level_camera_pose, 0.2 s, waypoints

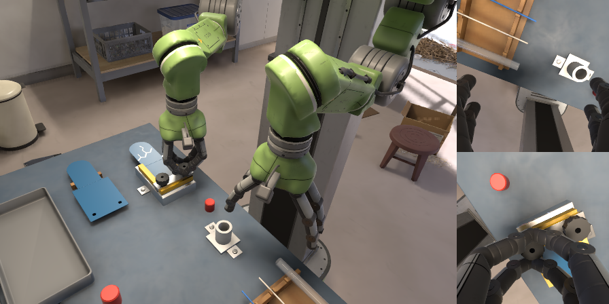R -72 492 560, 0 100 0, -97 0 -25, 0, tips 19 -2 144, 18 4 145, -18 1 145, -18 -5 146. L 99 434 375, 0 100 0, -88 0 48, 126, tips 18 74 147, 18 -74 147, -18 -74 147, -18 74 147. Base. Camera 1377, 3 62 78, 100 -5 0
R482623390500600500403500475000t500500500i500500500m500500500r500500500 L525608344500600500412500548126t500500500i500500500m500500500r500500500 B500500500

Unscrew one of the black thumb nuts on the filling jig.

R482623390500600500403500475001t499502499i500492496m500492496r500510495 L525608344500600500413500549126
